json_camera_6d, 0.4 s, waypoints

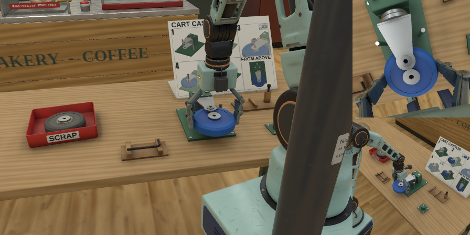R 110 17 927, 1 85 52, 98 -10 15, 124. Base. Camera 509, -1 -88 -47
{"arm": {"position": [0.110, 0.017, 0.927], "rotation": [-0.181, -0.511, 0.840, 0.983, -0.103, 0.149], "gripper": 0.124}, "base": [0.000, 0.000, 0.000]}

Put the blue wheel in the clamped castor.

{"arm": {"position": [0.107, 0.008, 0.939], "rotation": [-0.180, -0.467, 0.866, 0.983, -0.105, 0.148], "gripper": 0.114}, "base": [-0.001, 0.000, 0.000]}
